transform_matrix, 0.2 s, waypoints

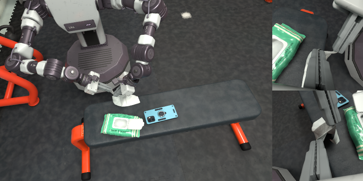R 555 134 489, 15 76 -63, 98 -20 0, 2. L 600 147 503, 0 -66 -75, -100 -1 0, 2. Camera 1094 235 1301, -53 3 -85, 16 98 -7
right matrix: 0.128 0.980 0.150 0.555 0.620 -0.197 0.759 0.134 0.774 -0.004 -0.633 0.489; gripper: 0.002
left matrix: 0.008 -1.000 0.004 0.600 -0.749 -0.008 -0.662 0.147 0.662 0.002 -0.749 0.503; gripper: 0.002

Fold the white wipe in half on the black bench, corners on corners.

right matrix: 0.139 0.980 0.145 0.553 0.671 -0.201 0.714 0.109 0.728 -0.001 -0.685 0.471; gripper: 0.000
left matrix: -0.001 -1.000 0.001 0.601 -0.800 0.000 -0.601 0.126 0.601 -0.001 -0.800 0.487; gripper: 0.001
